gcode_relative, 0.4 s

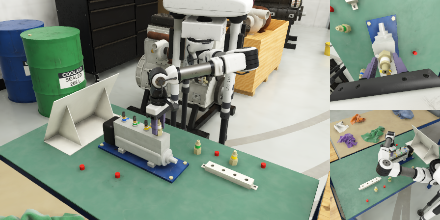R 697 -64 185, 0 -1 -100, 97 -23 0, 44. Base. Camera 1612 250 809, -83 -26 -48, -30 95 1

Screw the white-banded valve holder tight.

G91 G1 X0.0 Y0.0 Z0.0 A0.0 B0.0 C0.0 S0.1
